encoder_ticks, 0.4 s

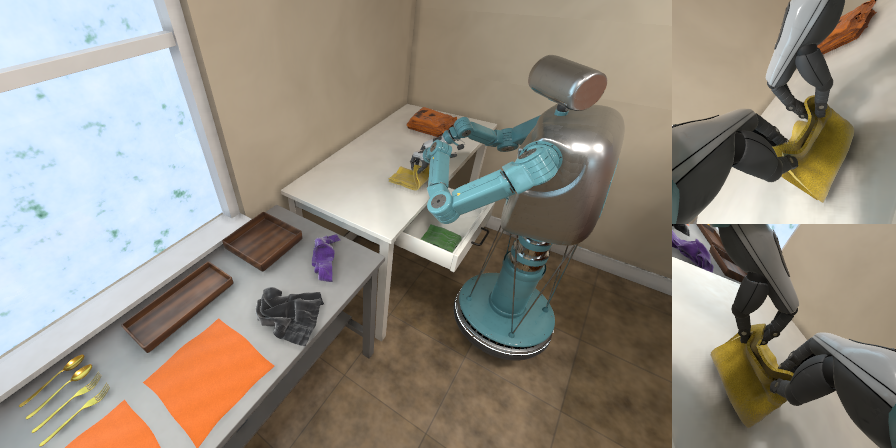R joints 50 20 -48 108 23 -76 31, 546 -38 898, 17 8 -98, 88 43 19, 0, tips 18 41 123, 21 56 126, 6 53 124. L joints 56 27 -57 109 27 -72 39, 545 49 896, 17 -8 -98, -88 43 -18, 0, tips 18 -41 123, 22 -57 126, 5 -52 124. Torso joints 271. Base. Camera -25 1337 1759, 49 -58 -65, -79 -61 -4
2613,2275,1504,3279,2307,1184,2395,0,18,41,123,21,56,126,6,53,124,2686,2353,1402,3291,2350,1231,2489,0,18,-41,123,22,-57,126,5,-52,124,271,0,0,2048

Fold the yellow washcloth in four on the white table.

2687,2224,1505,3121,2379,1166,2334,0,20,76,103,19,29,111,5,42,118,2750,2295,1401,3132,2439,1218,2416,0,21,-75,103,19,-29,112,5,-43,119,271,0,0,2048
